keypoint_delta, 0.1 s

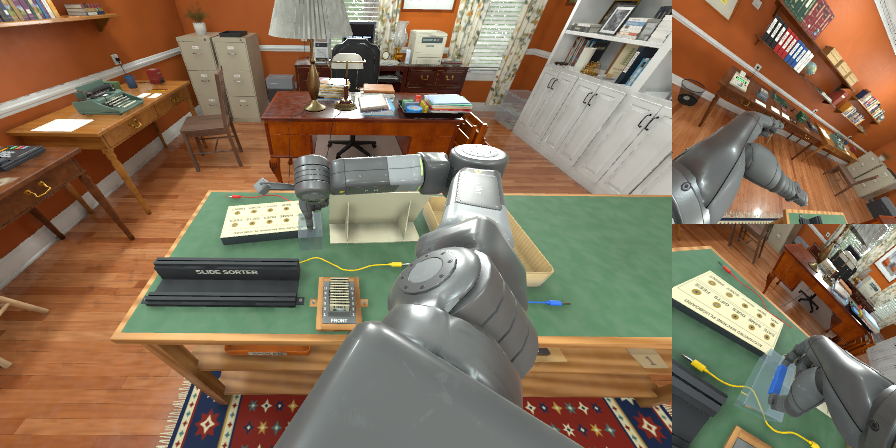R -66 450 506, 0 100 0, -9 0 100, 29, tips 15 16 124, 16 75 126, 7 45 63, -10 42 56, -22 42 51. L -484 158 -180, -19 20 96, 98 0 20, 96, tips 15 12 123, 21 -106 124, 4 -106 125, -13 -107 122, -28 -104 102. Base. Head -55 43. Camera 634, 1 68 73, 100 -1 0

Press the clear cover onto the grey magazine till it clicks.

R500499500499501515501501485t501518497i502482497m500500500r500500500l500500500 L500500500 B500500500 E501500
